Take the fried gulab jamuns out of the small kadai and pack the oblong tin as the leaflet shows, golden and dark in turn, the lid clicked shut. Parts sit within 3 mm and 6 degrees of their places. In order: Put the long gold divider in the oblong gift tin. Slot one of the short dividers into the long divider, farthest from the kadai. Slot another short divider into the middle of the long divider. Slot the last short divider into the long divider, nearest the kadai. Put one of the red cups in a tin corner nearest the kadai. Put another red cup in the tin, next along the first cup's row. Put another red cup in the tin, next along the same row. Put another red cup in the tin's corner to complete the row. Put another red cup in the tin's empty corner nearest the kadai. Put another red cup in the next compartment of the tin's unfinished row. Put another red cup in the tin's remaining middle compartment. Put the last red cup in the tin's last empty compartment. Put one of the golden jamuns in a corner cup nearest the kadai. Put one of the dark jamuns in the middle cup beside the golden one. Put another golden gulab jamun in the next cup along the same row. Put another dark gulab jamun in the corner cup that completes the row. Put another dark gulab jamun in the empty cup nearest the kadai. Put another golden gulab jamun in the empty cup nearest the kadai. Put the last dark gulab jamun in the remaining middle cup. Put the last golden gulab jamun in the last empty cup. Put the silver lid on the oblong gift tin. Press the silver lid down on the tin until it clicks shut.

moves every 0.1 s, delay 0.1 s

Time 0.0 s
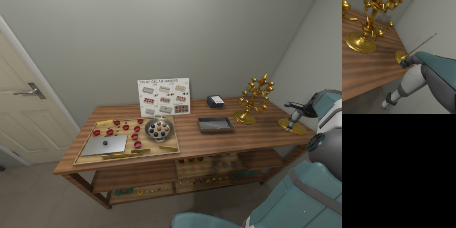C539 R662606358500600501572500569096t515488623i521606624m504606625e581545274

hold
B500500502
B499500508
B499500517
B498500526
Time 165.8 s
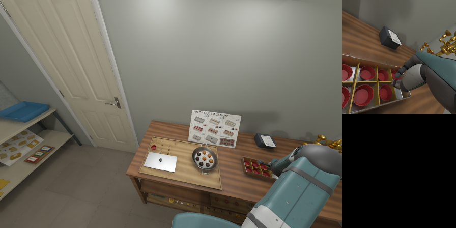C539 R676699347514598511578482560000t515536624i516558626m506544574e612580293

R437495518498490502500
R434499519498489503500
R432500520498488503500
R432500520498487502500
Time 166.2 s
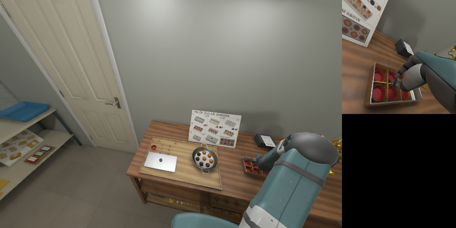C539 R650697354510599510569486571000t515536624i516558626m506544574e602571296

R432501521498487502500
R432501521498487502500
R431501521497486502500
R430500521497485502500
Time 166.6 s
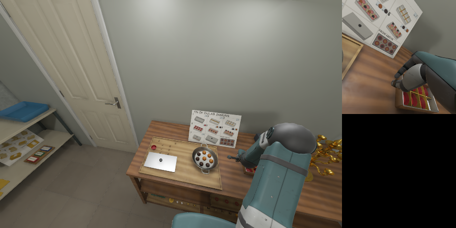C539 R623697362506599509554489584000t515536624i516558626m506544574e590567302

R430500521497485502500
R430500521498485502500
R430500521498485502500
R430501520497485502500
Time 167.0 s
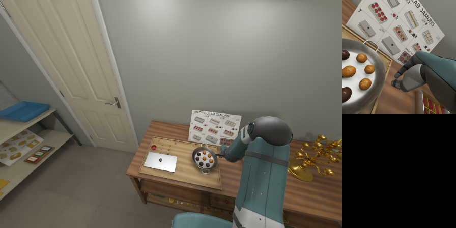C539 R595697370503600506535494594000t515536624i516558626m506544574e577565307

R430501520497485501500
R430500521498485501500
R429500521498485501500
R429500520497485501500
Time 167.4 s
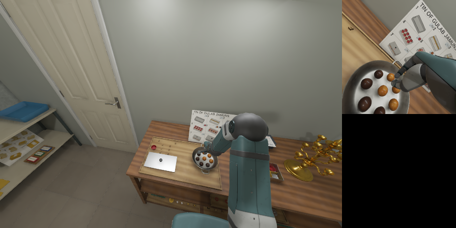C539 R567697378501600502513498599000t515536624i516558626m506544574e563565311

R429500520497485501500
R429500520497486501500
R429501519498487501500
R429501519498487500500
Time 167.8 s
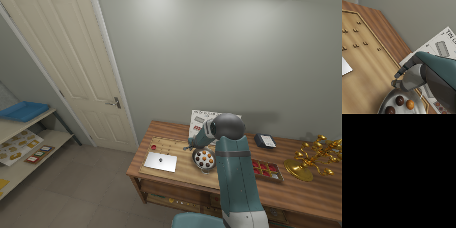C539 R539697385500600497492503600000t515536624i516558626m506544574e549567314

R429500519497487500500
R429500519497488500500
R430500519498489500500
R430500519498489500500
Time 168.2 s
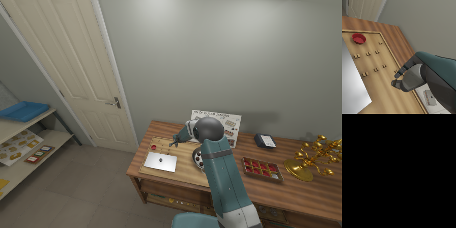C539 R510697393502600493474507596000t515536624i516558626m506544574e536573316

R430501519498490500500
R432502517498490500500
R439506516498492500500
R448510514499493500500
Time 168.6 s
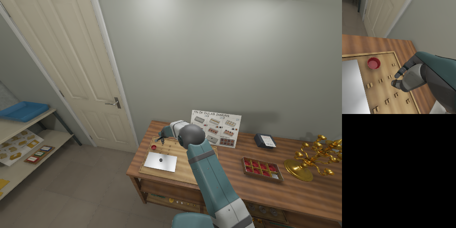C539 R482697401504599490461511591000t515536624i516558626m506544574e523584318

R459513510499495500500
R470512507500496500500
R484508504
R494503501
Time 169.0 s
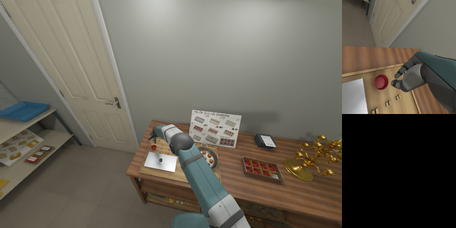C539 R467702405506599489454513588000t515536624i516558626m506544574e515598320

hold
hold
R494509499500499500500
R489518497500498500500
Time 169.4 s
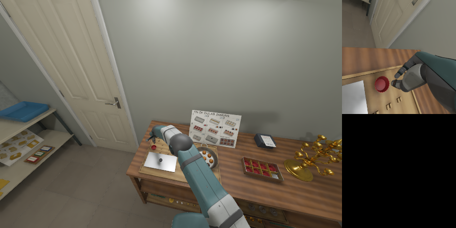C539 R466703405505599489454512588000t515536624i516558626m506544574e515600321

R490523497
R495522499
R499519499
R500515499
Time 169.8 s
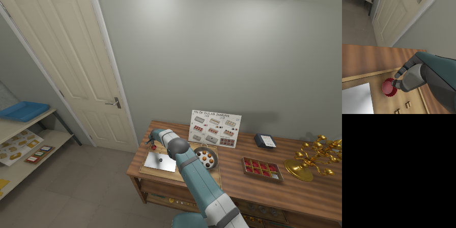C539 R463712404506599489453512587000t515536624i516558626m506544574e512608321

R500508500
R500503500
hold
hold
Rt500504500i500495500
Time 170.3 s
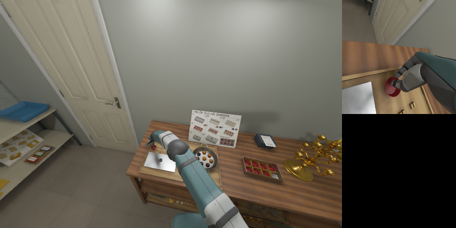C539 R463715404506599489453512587000t515536624i516558626m506544574e512611322

hold
Rt500504500i501494499
Rt500504500i501496499
R500492500t500501500i500498500
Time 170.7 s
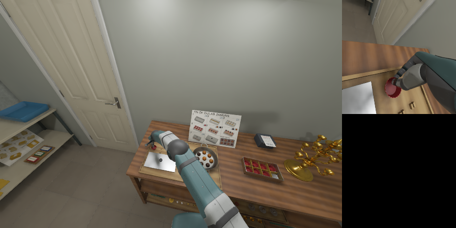C539 R463715404506599489453512587000t515539624i516553626m506544574e512611322

R500478500t501503499i501496499m500500499
R505464499t501504498i501494498m500500497
R514454496500501500500t501506498i501493498
R530457492501504501500m500500497
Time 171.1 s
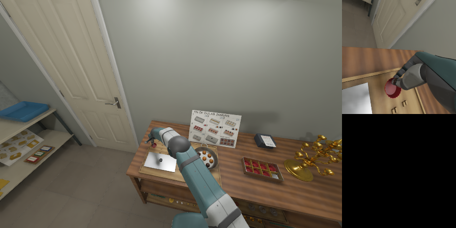C539 R464705404506599490453512587000t515539624i517552625m506544572e513604321

R548469487502506501500m500500497
R561483483502508501500m500500497
R567494482502509501500m500500497
R569499481502510501500
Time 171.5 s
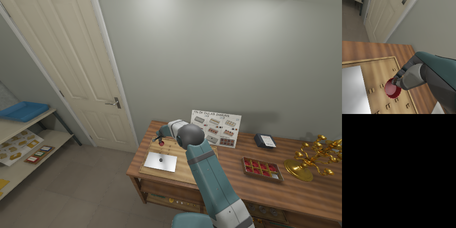C539 R484693398503600493461508592000t515539624i517551625m507544568e522582317

R570501481502511501500
R570500482502511500500
R570500482502511500500
R570501482503512500500
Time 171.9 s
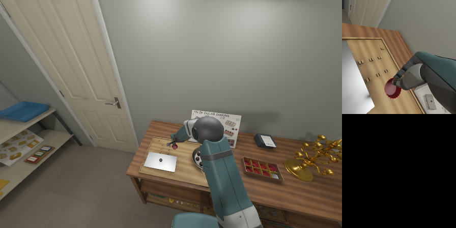C539 R512693390500600497476503597000t515539624i517551625m507544567e534570314

R571501482503513500500
R571500482503513500500
R571500481503514500500
R570500481503514500500
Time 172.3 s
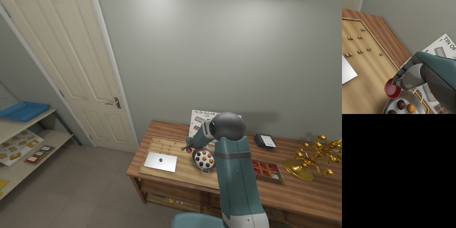C539 R541693383499600502495498600000t515539624i517551625m507544567e547564311

R571501482502515499500
R571501482502515499500
R571501481503515499500
R572500481503516499500
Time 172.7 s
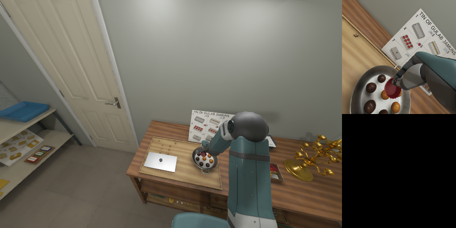C539 R569693375500600506516494598000t515539624i517551625m507544567e561562308

R572500481503516499500
R571500481503516498500
R571501480503515498500
R571501480503515498500
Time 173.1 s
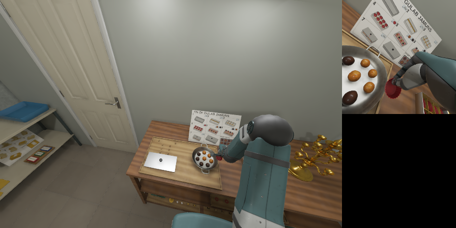C539 R597693368503599510538489592000t515539624i517551625m507544567e574562305

R571501480503515498500
R571501481503515498500
R572500480502514497500
R572500480502514497500
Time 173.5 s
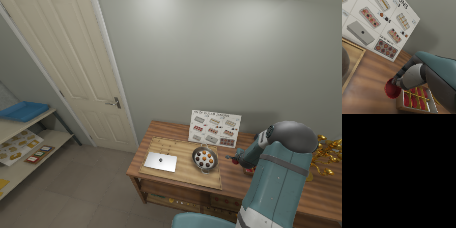C539 R626693360508599513557485581000t515539624i517551625m507544567e588564301

R571501480502513497500
R570501480502513497500
R570500480502512497500
R570500480502512497500
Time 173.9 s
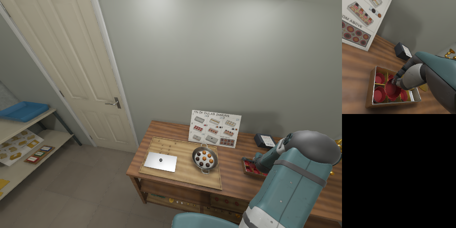C539 R654693352514598514570480568000t515539624i517551625m507544567e600568295

R570501480502511497500
R566505481502510497500
R558509483502508497500
R548513485501507497500
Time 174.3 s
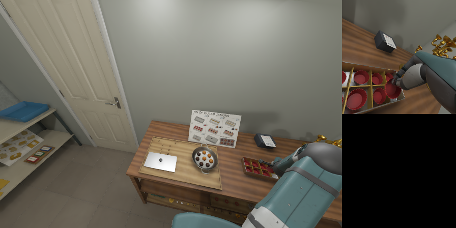C539 R682694345519597514579476556000t515539624i517551625m507544567e611575290

R537514489501505497500
R524512493501503498500
R511506496
hold
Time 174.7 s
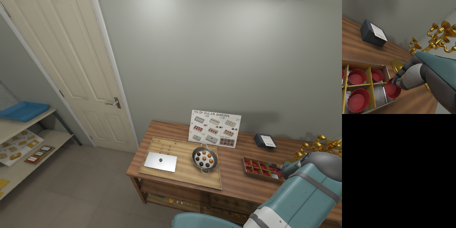C539 R695699341522596514582474551000t515539624i517551625m507544567e618584289

hold
hold
hold
R500509504
R499518507500499500500
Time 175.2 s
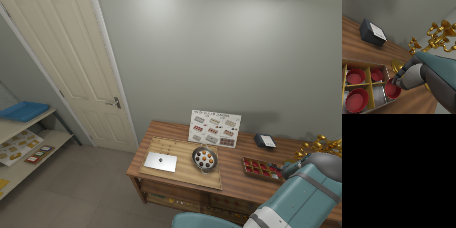C539 R695699341523596514582473551000t515539624i517551625m507544567e618585288

R499523506
R499522501
R499519498
R499514497
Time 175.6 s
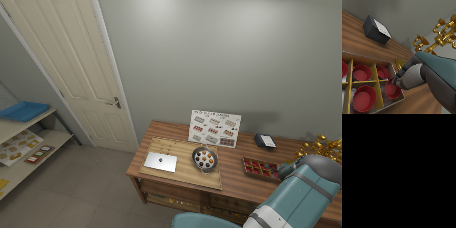C539 R695708343522596514581473552000t515539624i517551625m507544567e620592290

R499507499i501496499
hold
hold
hold
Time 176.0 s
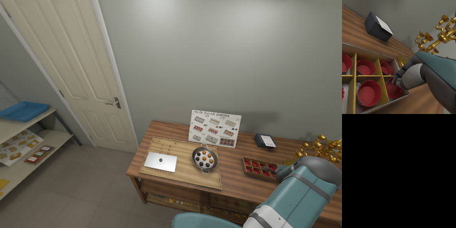C539 R695712342523596515581473552000t515539624i517551626m507544567e621595291

Rt501505499i500497499
Rt500502500i500499500
Rt500499500i500501500
Rt500497499i500503500
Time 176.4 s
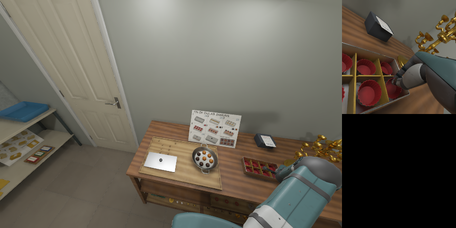C539 R695712342522596515581473552000t515539625i517551626m507544567e621595291

Rt500495500i500504500
Rt500496500
Rt500499500i499505500m500500502
Rt500501500i499503500m500500504
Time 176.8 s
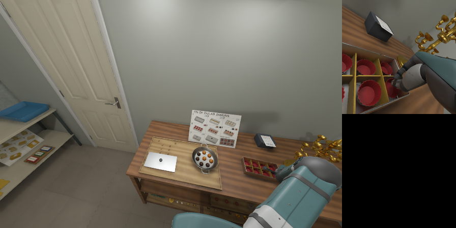C539 R695711342522596515581473552000t515535624i517555626m507544567e621595291

R500499500m500500502
R500490500m500500502
R500479500500501501500m500500502
R498470499502504506500
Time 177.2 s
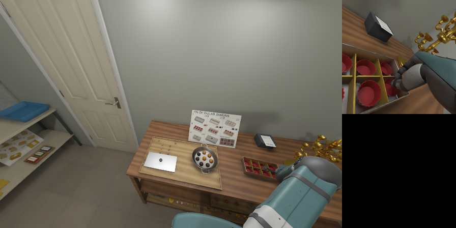C539 R695710342522596514581473552000t515536624i516558626m507544570e621593291

R494469499503507512500m500500502
R490477499504512519500m500500502
R487488499505517524500m500500502
R486494499505521527500
